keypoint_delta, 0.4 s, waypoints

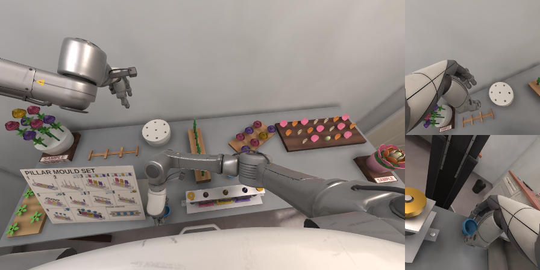R -158 749 129, 0 100 0, -15 0 -99, 39, tips 14 22 134, 26 77 135, 7 77 135, -11 44 64. L -264 403 432, 0 100 0, 28 0 -96, 40, tips 14 -23 134, 25 -79 136, 6 -79 135, -11 -43 71. Base. Head -6 55. Camera 785, 0 82 57, 100 0 0

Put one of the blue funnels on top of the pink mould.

R505466502495500485505500513t501511498i499494499m500496499r500501497 L500500500501500496499500504t500500500i500499500r500500500 B500500500
